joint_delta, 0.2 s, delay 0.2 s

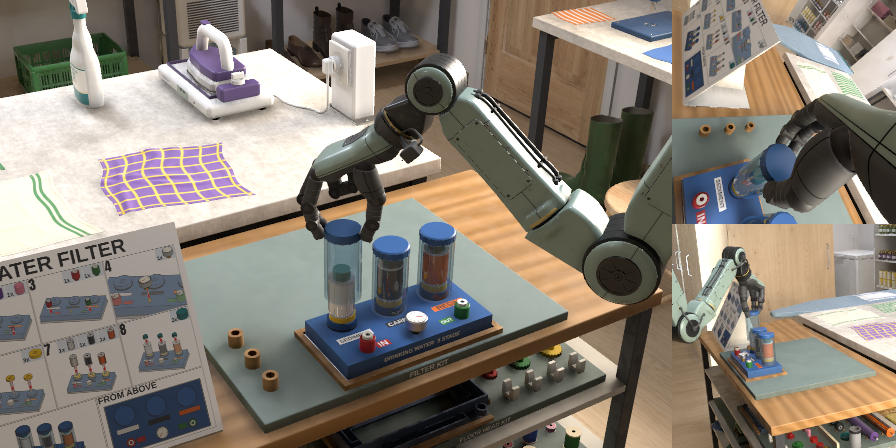R joints -34 13 118 6 -95 -8, 495 330 224, 0 -1 -100, 71 70 -1, 50, tips 20 22 149, 31 91 150, 8 90 150, -13 51 67. Torso joints 789. Base. Camera -564 955 927, 75 -44 -49, -50 -87 0

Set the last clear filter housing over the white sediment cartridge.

R506472469517560469485t501520497i499490499m500491498r500499501
